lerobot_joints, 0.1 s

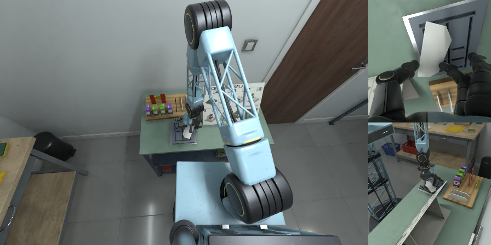R joints -18 59 0 123 -10 -8 -52, 540 162 61, 9 5 -99, 17 98 6, 47, tips 0 -37 175, 30 99 174, 0 33 177, -30 105 172. Torso joints 795. Base. Camera 6 204 1069, 49 0 -87, 1 -100 0
{"j1.pos": -18.3, "j2.pos": 58.6, "j3.pos": -0.2, "j4.pos": 123.1, "j5.pos": -9.6, "j6.pos": -7.6, "j7.pos": -52.0, "grip.pos": 31, "thumb_x.pos": 0.0, "thumb_y.pos": -37.5, "thumb_z.pos": 175.4, "index_x.pos": 30.3, "index_y.pos": 98.6, "index_z.pos": 174.3, "middle_x.pos": 0.0, "middle_y.pos": 33.0, "middle_z.pos": 177.4, "ring_x.pos": -30.3, "ring_y.pos": 105.5, "ring_z.pos": 171.9, "t1.pos": 795.2, "forward.pos": 0.0, "left.pos": 0.0, "turn_left.pos": 0.0}

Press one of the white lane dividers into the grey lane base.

{"j1.pos": -18.8, "j2.pos": 58.7, "j3.pos": -0.5, "j4.pos": 128.5, "j5.pos": -3.8, "j6.pos": -12.7, "j7.pos": -50.3, "grip.pos": 31, "thumb_x.pos": 0.0, "thumb_y.pos": -37.1, "thumb_z.pos": 175.1, "index_x.pos": 30.3, "index_y.pos": 109.7, "index_z.pos": 168.2, "middle_x.pos": 0.0, "middle_y.pos": 32.8, "middle_z.pos": 177.0, "ring_x.pos": -30.3, "ring_y.pos": 116.1, "ring_z.pos": 163.8, "t1.pos": 795.8, "forward.pos": 0.0, "left.pos": 0.0, "turn_left.pos": 0.0}
